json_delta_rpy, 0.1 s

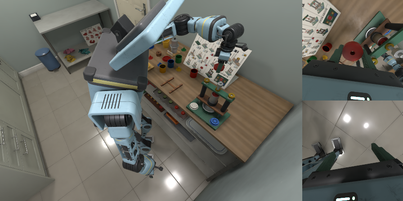R 118 -300 393, 0 0 -100, -2 -100 0, 110. L 558 117 1131, -1 0 -100, -37 -93 0, 55. Base. Camera 222 -552 1716, -8 60 -80, 100 3 -8

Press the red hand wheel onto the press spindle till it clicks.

{"left": {"position": {"x": -3.9, "y": -17.8, "z": 14.9}, "rotation": {"roll": -0.1, "pitch": -0.2, "yaw": -2.1}, "grip": 0.41}}
